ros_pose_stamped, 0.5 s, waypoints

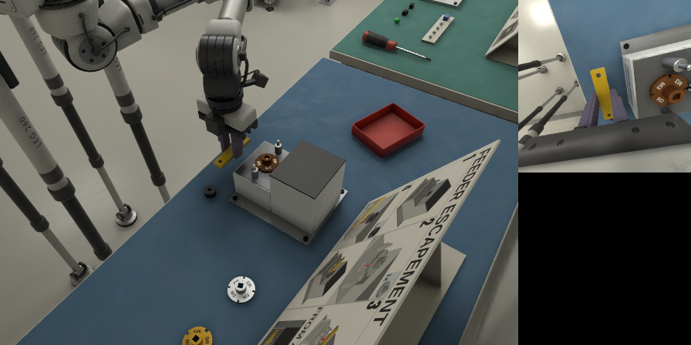R 580 -40 59, -1 0 -100, 97 -24 -1, 21. Camera 895 -547 660, -30 59 -75, 92 39 -5
pose: {position: {x: 0.5799, y: -0.0400, z: 0.0592}, orientation: {x: -0.786, y: -0.618, z: 0.006, w: 0.002}}
gripper: {position: 0.0210}

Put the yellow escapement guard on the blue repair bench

pose: {position: {x: 0.5757, y: -0.0392, z: 0.0130}, orientation: {x: -0.785, y: -0.619, z: 0.006, w: 0.002}}
gripper: {position: 0.0102}
